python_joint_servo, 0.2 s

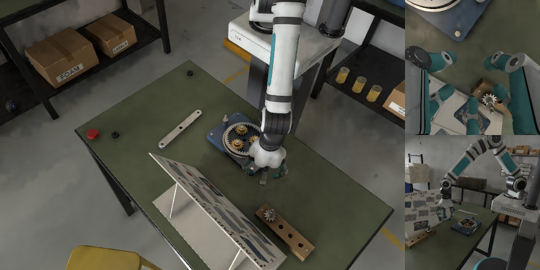R joints -41 36 105 0 39 -31, 452 346 979, 0 -1 -100, 30 95 -1, 66, tips 0 -47 147, 35 -11 147, 23 32 147, -21 30 147, -35 -11 147. Torso joints 795. Base. Camera 901 598 1839, -38 -45 -81, -74 67 -3
arm.servo_j([-0.723, 0.632, 1.839, -0.007, 0.676, -0.539])
arm.gripper.move(0.066)
arm.move_thumb(0.000, -0.047, 0.147)
arm.move_index(0.035, -0.011, 0.147)
arm.move_middle(0.023, 0.032, 0.147)
arm.move_ring(-0.021, 0.030, 0.147)
arm.move_little(-0.035, -0.011, 0.147)
torso.move(0.795)
base.move(0.000, 0.000, 0.000)

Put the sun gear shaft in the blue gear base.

arm.servo_j([-0.740, 0.689, 1.737, -0.005, 0.717, -0.525])
arm.gripper.move(0.045)
arm.move_thumb(0.000, -0.036, 0.147)
arm.move_index(0.024, -0.007, 0.147)
arm.move_middle(0.016, 0.022, 0.147)
arm.move_ring(-0.014, 0.021, 0.147)
arm.move_little(-0.023, -0.008, 0.147)
